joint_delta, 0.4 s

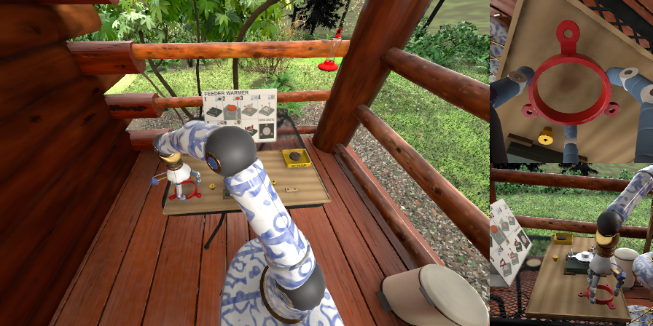R joints -31 35 9 87 -7 59 48, 472 316 780, 1 0 -100, 99 -10 1, 91, tips 0 -56 147, 46 26 147, -45 25 147. Torso joints 353. Camera 19 137 1378, 67 -12 -73, -18 -98 0

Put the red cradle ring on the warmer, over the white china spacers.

R565410498541518548428485t500509500i487493499m513493499
